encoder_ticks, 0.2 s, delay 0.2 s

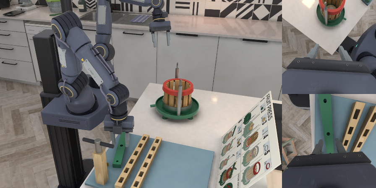R joints 12 13 -21 112 -16 46 -119, 346 -411 61, 0 0 -100, 99 12 0, 43. L joints -2 -1 1 101 1 69 -61, 404 204 269, 19 -36 -91, -88 -47 0, 68. Torso joints 578. Base. Camera 643 -1261 789, -21 85 -49, 97 23 -1
2185,2198,1805,3324,1860,2568,693,43,2021,2032,2054,3195,2060,2836,1350,68,578,0,0,2048

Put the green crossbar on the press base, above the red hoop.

2199,2228,1805,3335,1866,2525,688,43,2021,2032,2054,3195,2060,2836,1350,68,578,0,0,2048
